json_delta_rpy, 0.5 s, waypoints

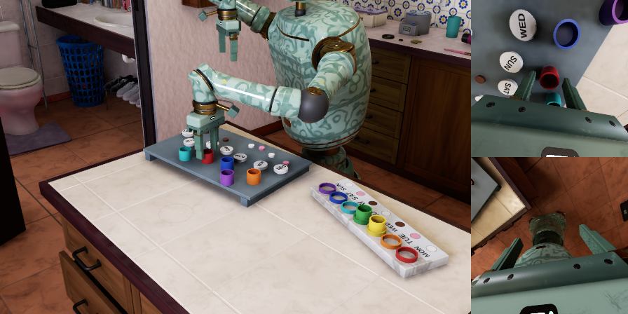R 355 -97 224, 0 0 -100, 0 -100 0, 110. L 565 323 68, 0 0 -100, 83 55 0, 52. Base. Camera 931 1592 701, -30 -84 -44, -94 34 -1

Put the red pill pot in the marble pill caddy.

{"right": {"position": {"x": -0.7, "y": -0.2, "z": 0.5}, "rotation": {"roll": 0.1, "pitch": -0.1, "yaw": 0.0}}, "left": {"position": {"x": 0.2, "y": 0.0, "z": -4.5}, "rotation": {"roll": -0.4, "pitch": -0.2, "yaw": 0.0}, "grip": 0.30}, "base": {"forward": 0.1, "left": 0.1, "turn_left": 0.0}}
